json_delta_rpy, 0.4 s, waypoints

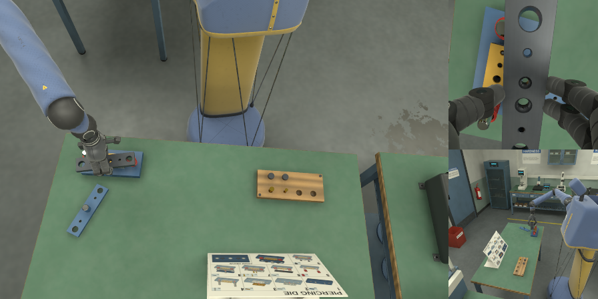R 514 -605 167, 1 -1 -100, 100 1 1, 46, tips 0 -33 176, 15 35 178, -15 35 178. Base. Camera 1015 -320 1323, -39 13 -91, 15 99 7

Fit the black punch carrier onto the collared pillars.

{"arm": {"position": {"x": -20.2, "y": -13.1, "z": -10.0}, "rotation": {"roll": 0.6, "pitch": 1.2, "yaw": -11.2}, "grip": 0.20, "thumb": {"thumb_x": 0.0, "thumb_y": 27.1, "thumb_z": -9.9}, "index": {"index_x": 0.0, "index_y": -23.5, "index_z": -6.6}, "middle": {"middle_x": 0.0, "middle_y": -23.5, "middle_z": -6.5}}, "base": {"forward": -0.1, "left": -0.1, "turn_left": -0.1}}
